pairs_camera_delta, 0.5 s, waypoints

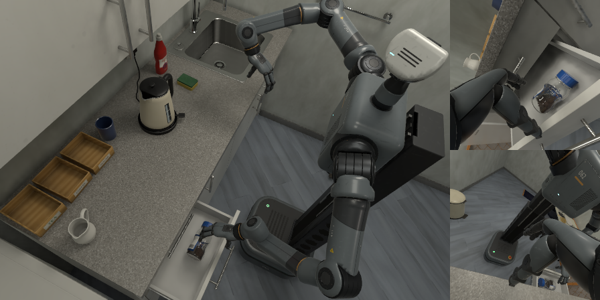R 151 -299 1190, -12 55 82, 80 55 -26, 94, tips 17 -8 123, 29 102 125, 6 102 125, -18 102 121. L -38 376 1149, -34 73 59, 89 45 -4, 96, tips 17 11 122, 29 -104 124, 6 -105 125, -18 -105 121. Camera 1950, 12 -55 -82

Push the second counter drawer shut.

R: position x=+0 y=+0 z=+0 rotation rx=+0.0 ry=-0.1 rz=+0.1 grip=+1 thumb thumb_x=+0 thumb_y=-1 thumb_z=+0 index index_x=+0 index_y=+0 index_z=+0 middle middle_x=+0 middle_y=+1 middle_z=+0 ring ring_x=+0 ring_y=+0 ring_z=+0 | L: position x=+93 y=+51 z=-12 rotation rx=+15.6 ry=-9.3 rz=+5.7 thumb thumb_x=+0 thumb_y=+1 thumb_z=+0 index index_x=+0 index_y=-1 index_z=+0 middle middle_x=+0 middle_y=-1 middle_z=+0 ring ring_x=+0 ring_y=-1 ring_z=+0
